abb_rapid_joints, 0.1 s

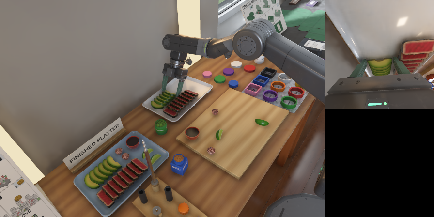R joints 4 80 17 28 84 86, 824 -2 22, 2 46 -89, -100 4 0, 77. Torso joints 465. Base. Camera 245 641 693, 53 -52 -67, -77 -63 -12
MoveAbsJ [3.6,80.3,16.8,27.8,84.3,85.7], vmax, fine, tool0;
g_MoveTo 77.4;
Set_torso [464.9];
Set_base [0.0,0.0,0.0];

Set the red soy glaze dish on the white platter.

MoveAbsJ [3.9,79.1,17.2,27.7,85.2,85.9], vmax, fine, tool0;
g_MoveTo 83.4;
Set_base [-0.1,0.0,0.0];
